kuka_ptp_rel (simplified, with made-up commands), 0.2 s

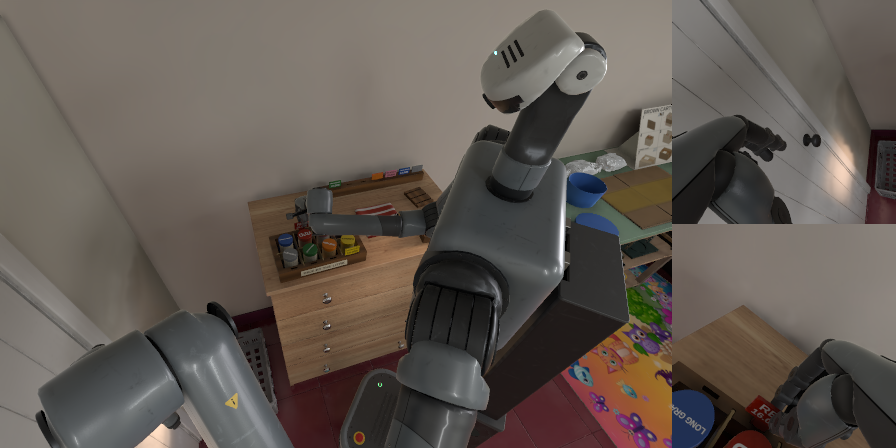R joints 9 13 -28 94 -23 -82 76, 563 -209 95, 7 -1 -100, 73 -68 6, 0, tips 17 39 123, 24 54 125, 6 54 124, -14 43 56. L joints -11 60 49 133 76 -101 17, 397 457 457, 0 0 -100, -100 0 0, 96, tips 17 13 122, 29 -106 123, 6 -107 125, -18 -107 121. Torso joints 927. Base. Camera 116 473 920, 30 -63 -72, -89 -45 2

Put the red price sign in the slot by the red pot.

R: PTP_REL {A1 -0.10, A2 0.02, A3 0.00, A4 -0.28, A5 -0.03, A6 0.36, A7 0.15}
L: PTP_REL {A1 0.01, A2 0.02, A3 -0.01, A4 0.08, A5 0.01, A6 -0.02, A7 0.08}
